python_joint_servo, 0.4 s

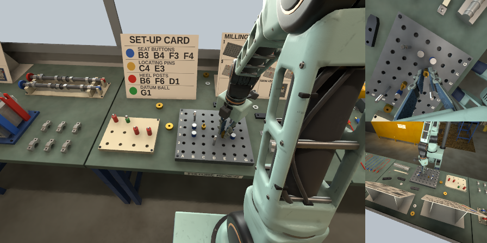R joints -11 18 -13 125 7 37 39, 410 -4 63, 0 0 -100, -71 -70 0, 16. Torso joints 294. Base. Camera -4 139 625, 63 4 -77, 6 -100 0
arm.servo_j([-0.190, 0.315, -0.225, 2.187, 0.118, 0.648, 0.677])
arm.gripper.move(0.016)
torso.move(0.294)
base.move(0.000, 0.000, 0.000)

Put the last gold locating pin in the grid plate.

arm.servo_j([-0.183, 0.336, -0.219, 2.193, 0.128, 0.620, 0.667])
arm.gripper.move(0.007)
